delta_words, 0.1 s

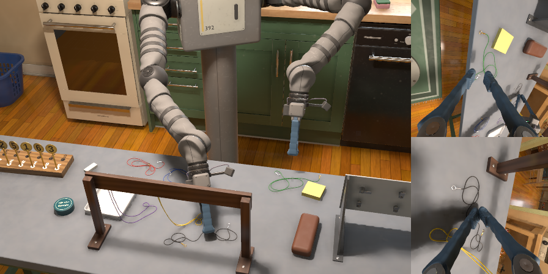R -52 1117 1044, 13 72 -68, 13 -69 -71, 0. L 236 1068 1336, -12 88 -46, -22 -47 -86, 20. Camera 1965, -3 60 80, 100 5 0

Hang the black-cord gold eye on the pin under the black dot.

R left 2 down 13 tipnear 1 L right 0
